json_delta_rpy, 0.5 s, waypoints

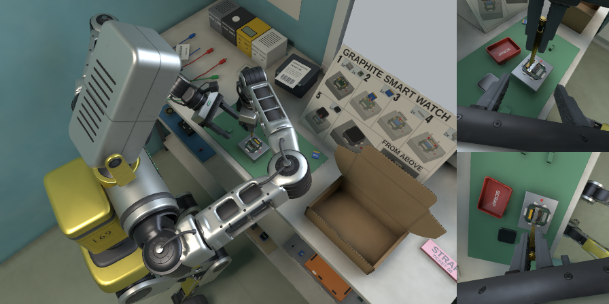R 432 45 125, 0 0 -100, -78 -62 0, 8. L 385 96 104, 47 -63 -62, -80 -59 0, 70. Base. Camera 90 -458 1017, 22 45 -86, 85 -52 -5

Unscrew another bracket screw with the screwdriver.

{"right": {"position": {"x": 1.5, "y": 3.7, "z": -1.0}, "rotation": {"roll": 0.2, "pitch": 0.0, "yaw": 61.6}, "grip": 0.00}, "left": {"position": {"x": 0.2, "y": -0.2, "z": -0.3}}, "base": {"forward": -0.2, "left": 0.0, "turn_left": 0.0}}
